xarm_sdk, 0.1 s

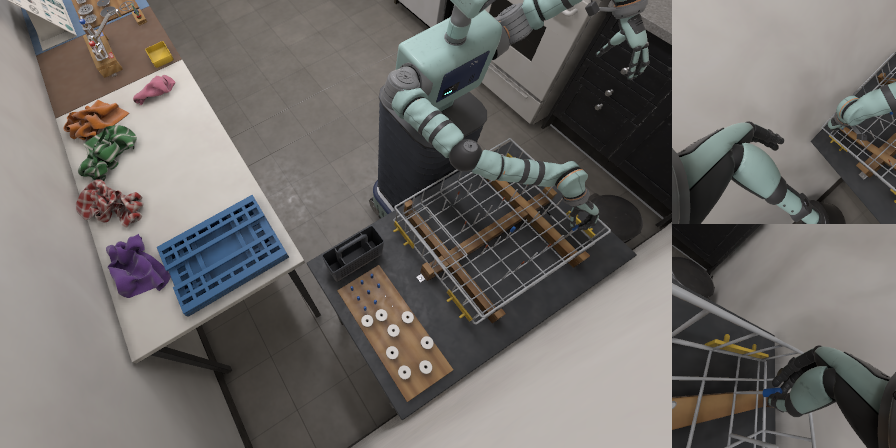R 672 13 990, 24 -25 -94, 71 70 0, 7, tips 13 30 105, 20 50 105, 5 49 105. L 438 152 1366, 0 0 -100, -100 0 0, 81, tips 13 10 103, 18 -89 104, 3 -90 105. Base. Camera 773 -806 2101, -42 16 -89, 52 85 -10
right.set_servo_cartesian([672.0, 13.2, 990.0, -179.8, 19.9, 134.5])
right.set_gripper_position(73)
right.move_thumb(12.8, 29.9, 104.7)
right.move_index(19.9, 50.1, 104.8)
right.move_middle(5.5, 48.7, 105.2)
left.set_servo_cartesian([437.6, 152.4, 1365.8, -179.9, 0.0, -89.9])
left.set_gripper_position(850)
left.move_thumb(12.7, 10.3, 103.3)
left.move_index(17.8, -89.0, 104.3)
left.move_middle(3.4, -89.5, 105.2)
base.move(0.0, 0.0, 0.0)

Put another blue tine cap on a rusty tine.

right.set_servo_cartesian([671.9, 13.7, 991.9, -179.8, 19.9, 134.5])
right.set_gripper_position(147)
right.move_thumb(12.8, 25.4, 104.6)
right.move_index(19.9, 55.1, 104.8)
right.move_middle(5.5, 53.7, 105.2)
left.set_servo_cartesian([437.4, 152.6, 1365.8, -179.9, 0.1, -89.9])
base.move(0.0, 0.1, 0.0)
